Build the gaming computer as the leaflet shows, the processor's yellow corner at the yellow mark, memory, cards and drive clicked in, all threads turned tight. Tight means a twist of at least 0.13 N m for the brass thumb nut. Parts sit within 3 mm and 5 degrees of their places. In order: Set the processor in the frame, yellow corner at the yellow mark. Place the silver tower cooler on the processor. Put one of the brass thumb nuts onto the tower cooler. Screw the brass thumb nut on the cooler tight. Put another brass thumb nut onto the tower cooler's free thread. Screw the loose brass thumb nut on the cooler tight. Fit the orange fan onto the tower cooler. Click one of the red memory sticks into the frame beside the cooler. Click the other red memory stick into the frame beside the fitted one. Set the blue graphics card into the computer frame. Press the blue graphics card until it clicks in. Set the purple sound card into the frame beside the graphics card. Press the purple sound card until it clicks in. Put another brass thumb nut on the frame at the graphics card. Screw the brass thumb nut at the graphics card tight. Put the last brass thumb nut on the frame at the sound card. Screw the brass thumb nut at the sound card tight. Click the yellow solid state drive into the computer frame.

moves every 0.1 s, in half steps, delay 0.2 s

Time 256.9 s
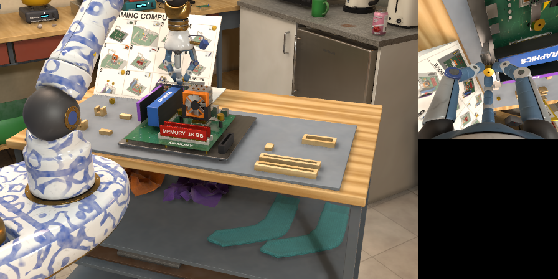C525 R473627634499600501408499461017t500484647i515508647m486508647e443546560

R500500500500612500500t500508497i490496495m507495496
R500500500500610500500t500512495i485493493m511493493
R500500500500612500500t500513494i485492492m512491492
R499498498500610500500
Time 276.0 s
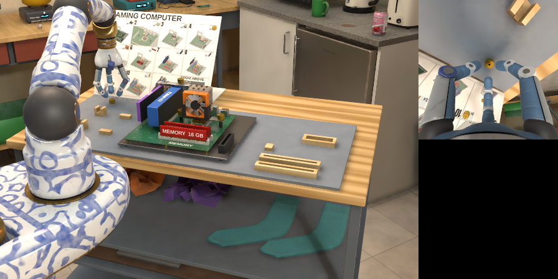C525 R415646658499600500403499525032t500476646i520512646m479512647e414564579

R497524495e492504502
R498530496e495508503
R499528498501500502500
R500516500
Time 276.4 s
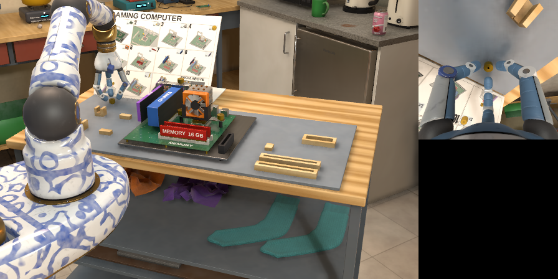C525 R414650658499600500403499525032t500476646i520512646m479512647e412565579

hold
hold
R500502500
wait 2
R500500500t500504500i497498500m504498500
R502498499
Rt500505500i497498500m504497500
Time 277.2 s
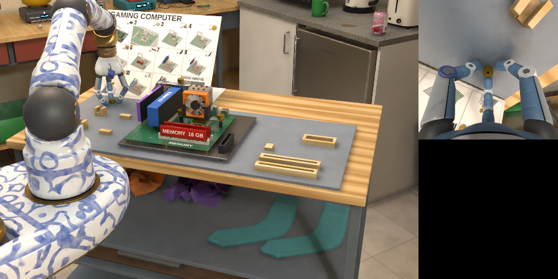C525 R414652658498600501403498525031t500477646i520512646m480512647e413566579

Rt500504500i497498500m504497500
Rt500504500i497498500m504497500
Rt500504500i497498500m505498500
Rt500504500i496498500m505498500
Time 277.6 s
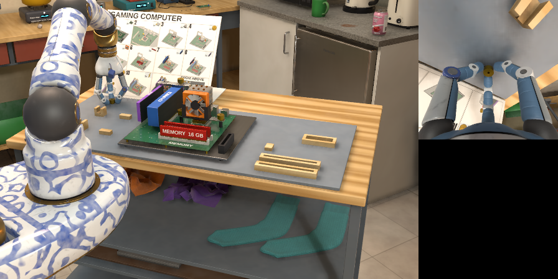C525 R414652658498600501403498525020t500483646i516510646m485508647e413566579

Rt500499500i499499500m501500500
Rt500503498i496498498m505497497
Rt500506497i492495496m509495495
Rt500509496i489494494m511493493
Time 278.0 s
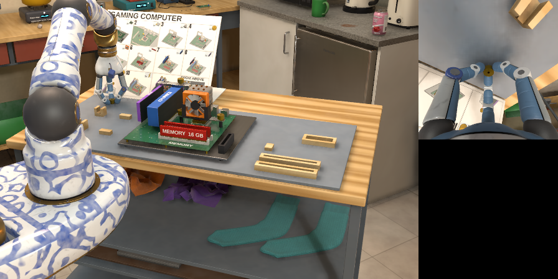C525 R414652658498600501403498525017t500484647i515509647m486508647e413566579

hold
Rm510494494
Ri491495495m510494495
R500490500
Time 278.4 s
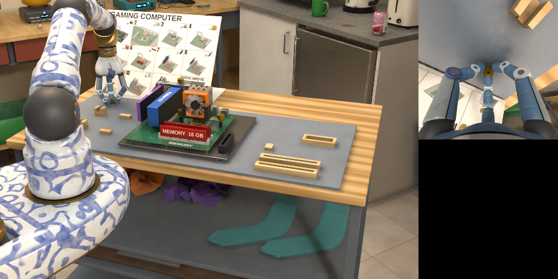C525 R414652658498600501403498525015t500485646i514508646m488507646e413566579

R502468499
R512444494500494500500
R535424484500482500500
R557420475500470500500
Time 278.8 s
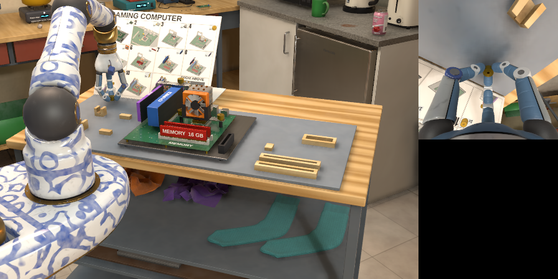C525 R415648657498600501403498524015t500485646i514508646m487507646e413565578

R577428465499460498500
R586438462499454498500
R592442460498452501500
R594442461498452501500
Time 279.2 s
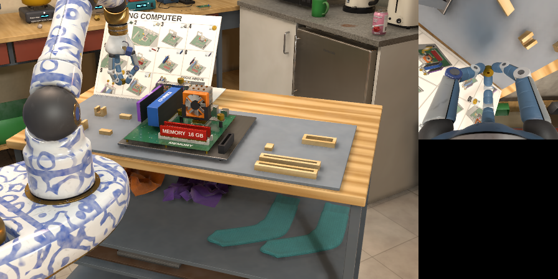C525 R430631651499600501400499496015t500485646i514508646m487507646e421552571

R593442462499452498500
R590448461499452498500e537476472
R588464462500452500500e536482475
R575490466498460501500
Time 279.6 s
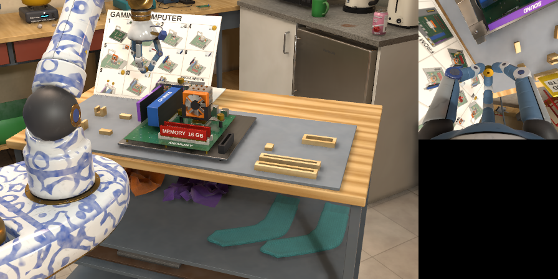C525 R450619643499600501408499461015t500485646i514508646m487507646e431545564

R544522480499476498500
R517538494499490498500
R502526499
R500508500
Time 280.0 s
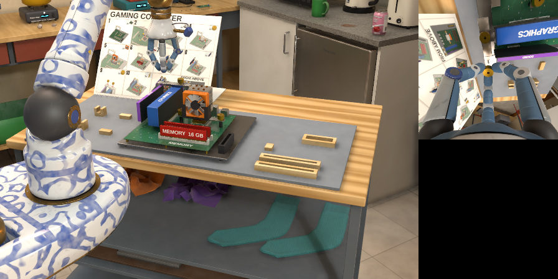C525 R460620638499600501417500444015t500485646i514508646m487507646e436544561

hold
Rm509493494
R500502500
R497506499
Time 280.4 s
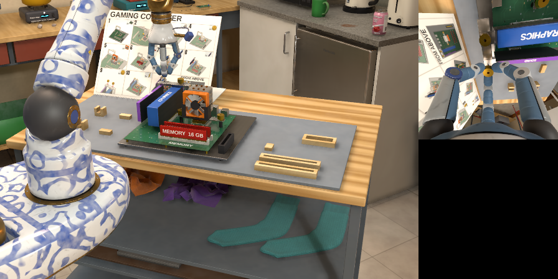C525 R460622638499600500417500444015t500485646i514508646m487507646e436544562

R497508499
R498510501
R500510500
R500512500
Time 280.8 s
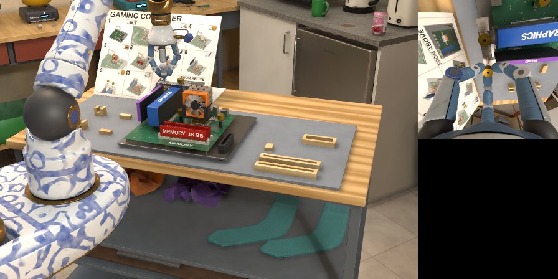C525 R460624638499600500417500444015t500485646i514508646m487506646e436545562

R499510498
R500510500
R500508500
R500506500
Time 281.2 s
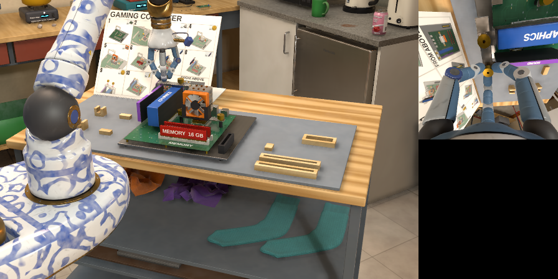C525 R460627638499600500417499444015t500485646i514508646m487506646e436545562

R500500500
hold
R500500500
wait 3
R500500500500546500500t500510496i490493495m511493495
R500500500500592500500t500511495m512493494
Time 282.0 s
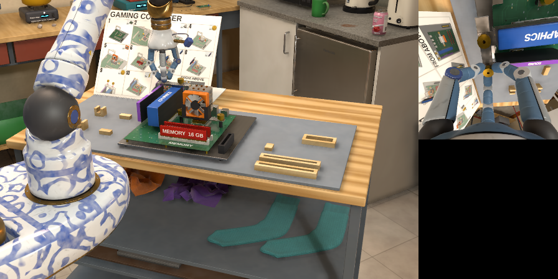C525 R460627638499600501417500444015t500485646i514508645m487507646e436545562

R500500500500612500500i489493494m512492494
R500500500500610500500
R499500498500612500500i488494494
R499500498500612500500m511491493
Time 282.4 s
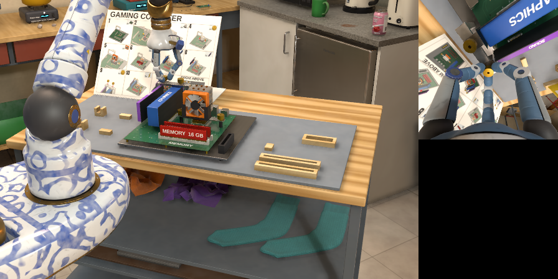C525 R460627638499600501400499503014t500485646i514507646m488507646e433545564

R499500498500614500500e476504510
R500500500500614500500
R498500501500612500500
R499500498500612500500
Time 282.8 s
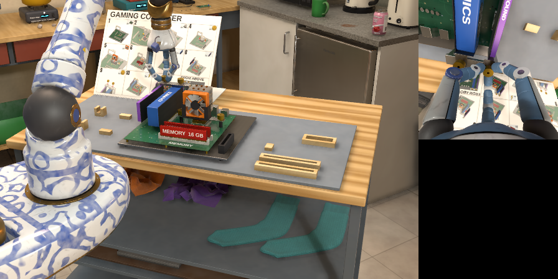C525 R460627638499600501427499568014t500485646i514508646m487507646e430546565

R497500499500614500500
R498498501500612500500e479510511
R498498501501610502500
R498500501501612502500
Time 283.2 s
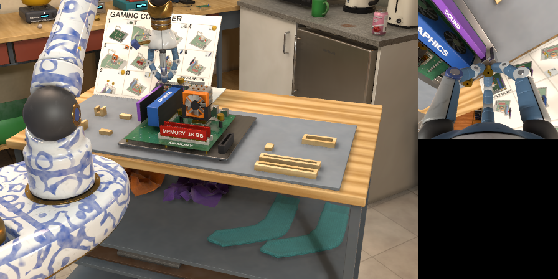C525 R460627638499600500511500599014t500485646i513508646m487507646e424547567

R499500498500612500500
R497498499500614500500
R498498501500612500500e477512512
R500498500500612500500
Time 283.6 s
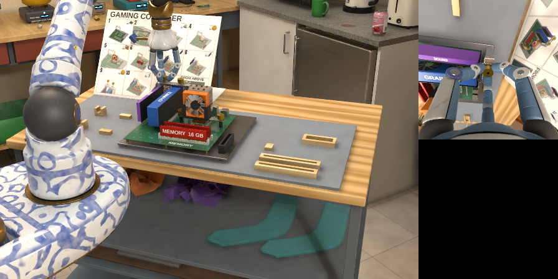C525 R460627638499600501580500560014t500485646i513508646m487507646e421549569

R498498501500612500500
R498498501500612500500
R500498500500612500500
R499498498500612500500
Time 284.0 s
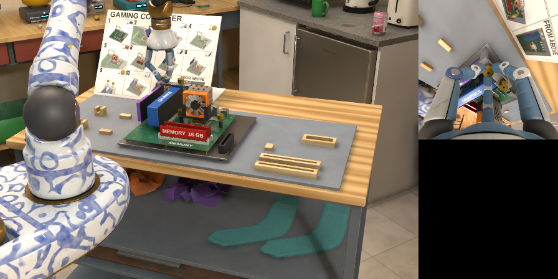C525 R460627638499600501600501492014t500486646i513508646m487507646e417551570

R497498499500612500500e479516511
R498498501500612500500
R498498501500610500500
R499498498498606501500
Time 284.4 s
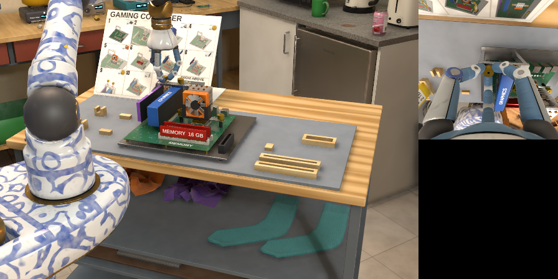C525 R460627638499600501554501416014t500486646i514508646m487507646e413555573

R500498500498568501500
R500498500500526500500
hold
hold
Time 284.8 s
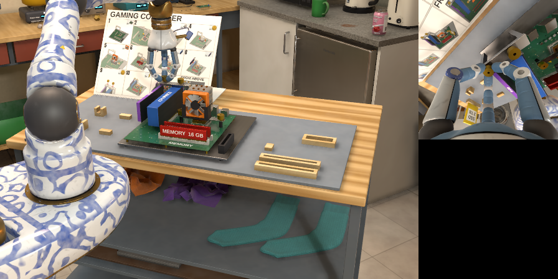C525 R460627638499600500496500400014t500486646i514508646m487507646e412557574

Rt500508496i491495495m508493495
Rt500503499i497498499m503497499
Rt500499500i501500500m499500500
Rt500499500i501501500m499501500
Rt500498500i501501500m498501500
Rt500498500i501501500
Rt500496500i503502500m497502500
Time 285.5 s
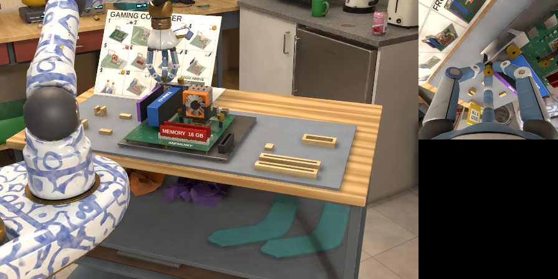C525 R460627638499600501496501400018t500484647i516509647m486509647e412556574

hold
Rt500497500m497502500
hold
R499500498500492500500
R499500498500454500500t500499500m499500500
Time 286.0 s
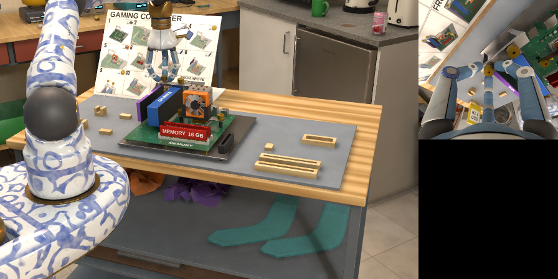C525 R460627638499600501496501400026t500479647i519511647m483511647e412556574

R500498500500414500500e507494496
R501498502500392500500
R500500500500390500500
R500498500502390499500
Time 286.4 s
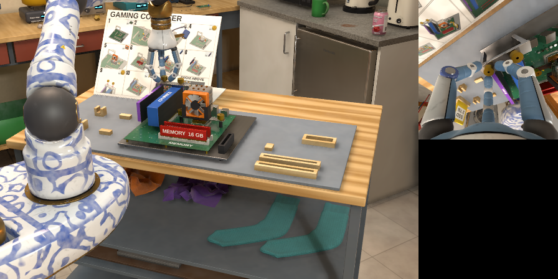C525 R460627638499600500537501407028t500478647i519511647m481511647e413555573

R499498498503390501500
R500498500501388502500
R502500499500388500500
R500500500500388500500e512492494
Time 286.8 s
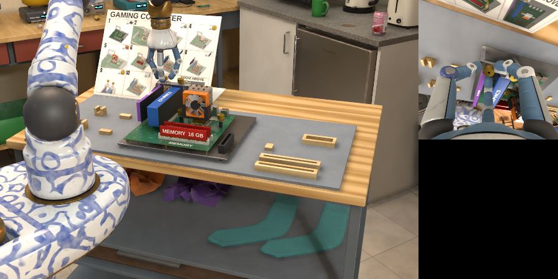C525 R460627638499600501588501453028t500478647i519511647m481511647e416552571

R500500500500390500500
R500500500500390500500
R502500499500390500500
R500500500500388500500
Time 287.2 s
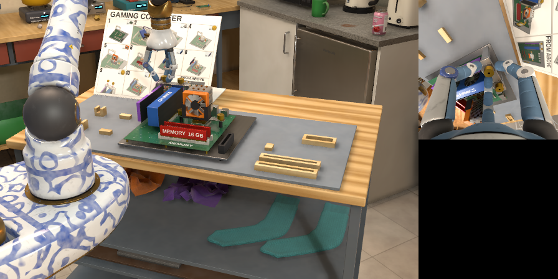C525 R460627638499600500594501533028t500478647i519511647m481511647e419550570

R500498500501390502500
R500498500501388502500e516492492
R502500499500388500500
R500500500500388500500
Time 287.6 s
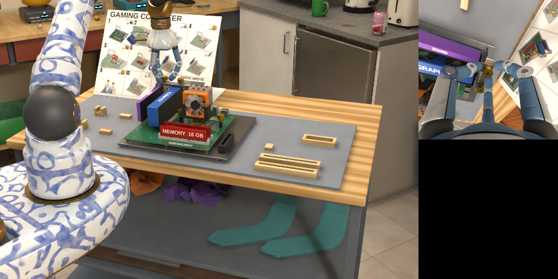C525 R460627639499600500541500591028t500478647i519511647m481511647e424548567

R500500500500390500500
R500500500500388500500
R499500498500388500500
R500500500501390502500e516496492
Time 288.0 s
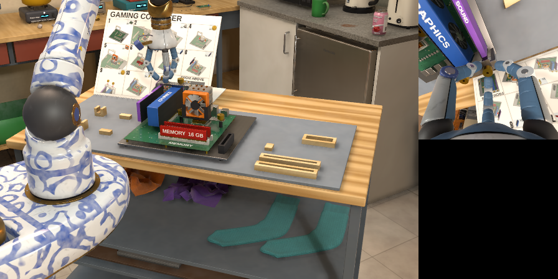C525 R460627638499600500462499593028t500478647i519511647m481511647e428546566

R500500500501390502500
R500500500500388500500
R502498499502388499500
R500498500502390499500
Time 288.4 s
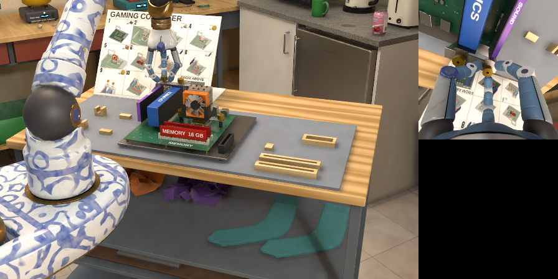C525 R460627638498600500403498526028t500478647i519511647m481511647e433545564

R500500500500398500500
R500500500500434500500
hold
R499498498500496500500
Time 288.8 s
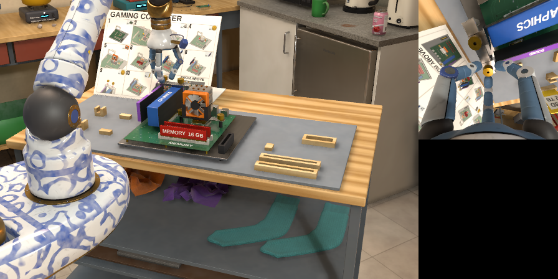C525 R460627638499600500412499453028t500478647i519511647m481511647e437545562

hold
R500500500t500503500i497499500m503498500
Rt500505500i496498500m505497500
R499500498t500505500i496497500
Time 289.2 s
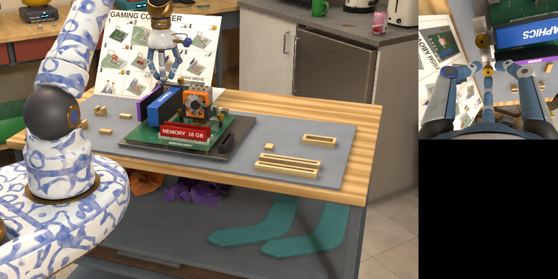C525 R460626638499600500414499449028t500478647i519511647m481511647e437545562

Rt500505500i496497500m505497500
Rt500505500i495497500m505497500
Rt500500499i495498500m501499500
Rt500503499i497499499m504498498
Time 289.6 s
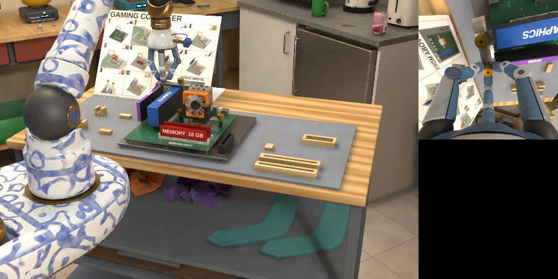C525 R460627638499600501414499449017t500483647i515508647m486508647e437545562

Rt500508497i493496496m509495495
Rt500510496i491494494m512493493
Rm511493494
hold
R500500500
R500500500500508500500
R500500500500544500500
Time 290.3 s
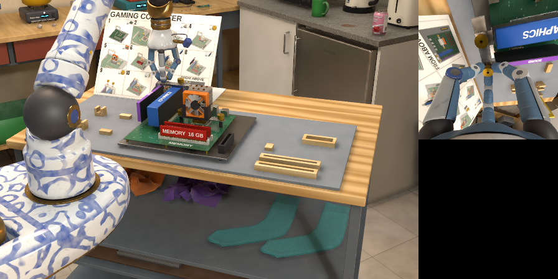C525 R460627638499600500414499449014t500484647i513507646m488508647e437545562

R499500498500586500500e479502506
R499500498500608500500
R499498498500612500500t500510495i489494494m512491493
R499498498498610501500t500512494i488493493m513491492
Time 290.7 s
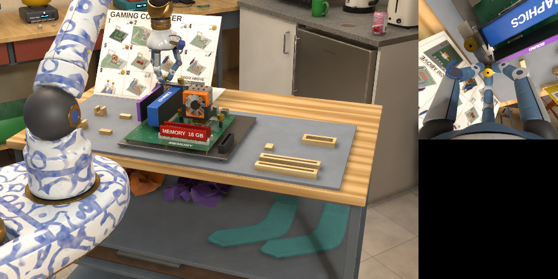C525 R460627638499600501401499488014t500484647i513507646m488508647e435545563

R499500498498610501500m514490492
R499498498500612500500i488492493
R499498498500612500500e475502508
R499498498500610500500i489492493
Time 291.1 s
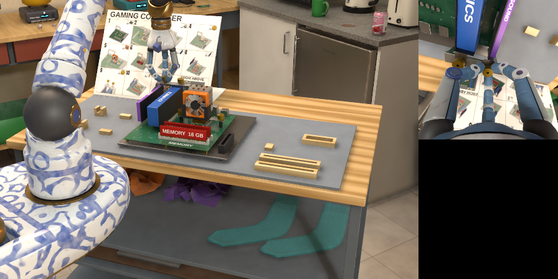C525 R460627638499600500423499564014t500484647i512508646m488508647e431546565

R499498498500610500500
R498498496498612501500
R498498496498610501500
R496498497500612500500
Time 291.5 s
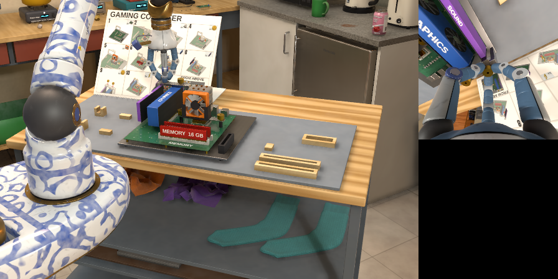C525 R460627638499600501503499600014t500485646i512508646m487508647e425547567

R496498497500610500500e476510510
R497498499500612500500
R497498499498612501500i488490493m514488491
R497498499500610500500
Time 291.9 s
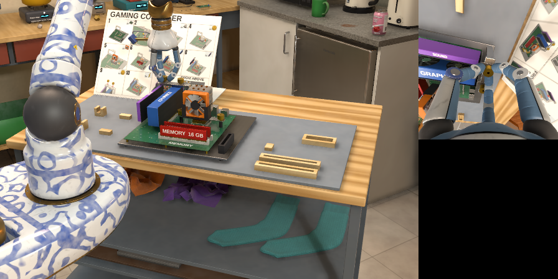C525 R460627638499600501568500573014t500485646i513508646m488508647e422548568

R497498499500610500500
R496498500500610500500
R496498500500612500500e479514511
R496498500500610500500
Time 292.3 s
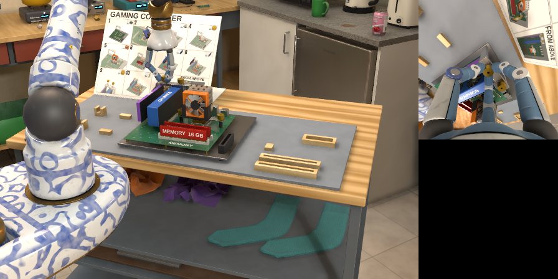C525 R460627638499600500600501491014t500485646i513508646m488508647e418551570

R496498500500612500500
R498498501500610500500
R498496501500610500500
R498496501500610500500e481518512
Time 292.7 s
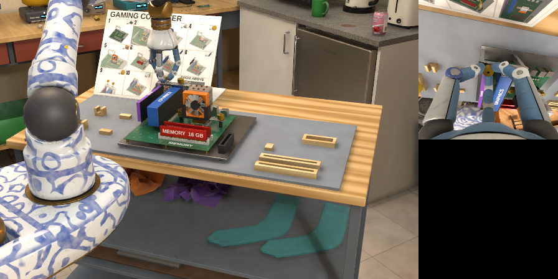C525 R460627638499600500569501428014t500485646i514507647m488508647e415553572

R498498501500604500500t500511495i486492492m513488491
R498496501500566500500
hold
hold
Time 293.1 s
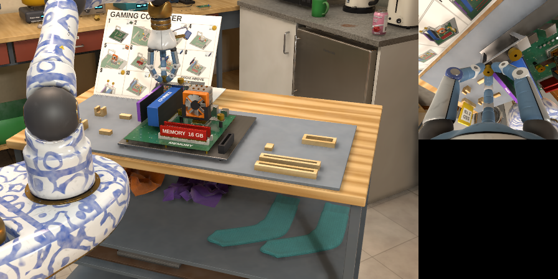C525 R460627638499600500498500400014t500485647i514507647m488507647e411557574

hold
R498498501500500500500t500506497i493496496m506494496
Rt500501500i499500500m501500500
Rt500499500i501500500m499500500
Rt500498500i501501500m498500500
Rt500498499i501501499m498500499
Rt500497499i501501499m498501499
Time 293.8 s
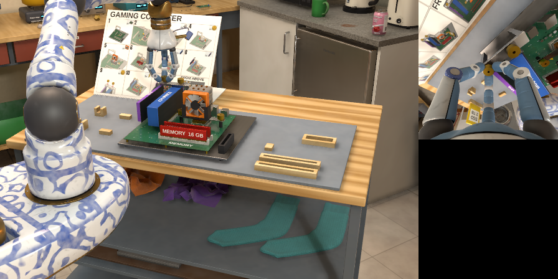C525 R460627638499600500496500400018t500483647i516509647m487508647e411557574

Rt500496500i504502499m494503500
Rm495503500
Ri502501500
Rt500499500
